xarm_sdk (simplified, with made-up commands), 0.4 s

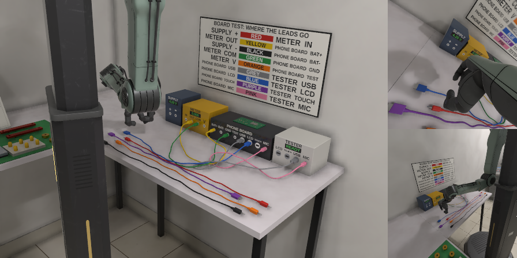R 169 432 58, -1 2 -100, 98 21 -1, 18, tips 22 30 129, 23 83 130, 8 52 90, -13 49 80. Base. Camera -195 -1003 643, 36 85 -38, 93 -38 3
arm.set_servo_cartesian([168.7, 432.1, 57.7, -179.7, -1.3, 102.0])
arm.set_gripper_position(133)
arm.move_thumb(22.4, 30.2, 129.0)
arm.move_index(23.1, 82.8, 130.3)
arm.move_middle(8.1, 52.1, 89.6)
arm.move_ring(-13.3, 48.5, 79.7)
base.move(0.0, 0.0, 0.0)

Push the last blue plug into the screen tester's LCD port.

arm.set_servo_cartesian([147.4, 437.8, 32.9, -179.8, -1.2, 111.4])
arm.set_gripper_position(135)
arm.move_thumb(22.3, 29.7, 128.2)
arm.move_middle(8.2, 52.1, 89.7)
arm.move_ring(-13.2, 48.3, 79.7)
